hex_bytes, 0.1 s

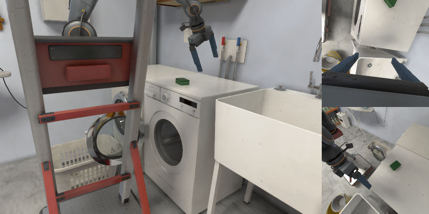R 244 128 1114, 39 89 25, 66 -46 59, 128. Camera 1167, 1 32 95, 100 -3 0

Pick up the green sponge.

7A087585D7C07696C0000
